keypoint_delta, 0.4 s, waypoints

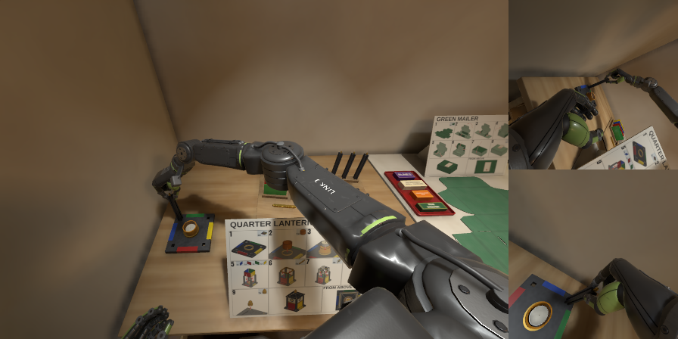R -298 527 446, -3 100 0, -100 -3 1, 2, tips 17 34 124, 16 57 126, 7 45 63, -10 43 56, -22 42 51. L -203 529 96, 62 -8 78, 75 -26 -61, 26, tips 15 -27 124, 21 -67 125, 4 -67 126, -12 -68 122, -27 -70 109. Base. Camera 680, 0 66 75, 100 0 0

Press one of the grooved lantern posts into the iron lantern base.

R499497500498499499507500499t503533484i507467482m500500500r500500500l500500500 L499500502496502502503500497t500500500i500500500m500500500r500501500l500500500 B500500500
